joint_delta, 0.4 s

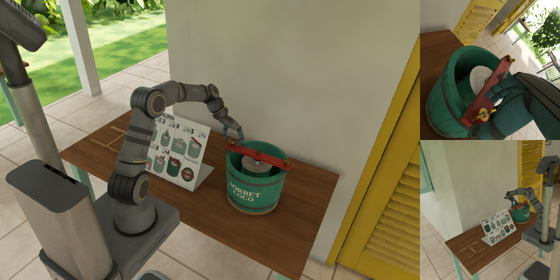R joints -13 29 -19 85 -31 67 98, 526 -115 977, 0 0 -100, 2 -100 0, 50, tips 13 8 105, 18 70 106, 3 71 106. Torso joints 523. Base. Camera -374 -559 1700, 69 42 -59, 53 -85 1

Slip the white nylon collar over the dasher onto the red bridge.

R502466500452504561444499t499501500i500500500m500500500 B500500500
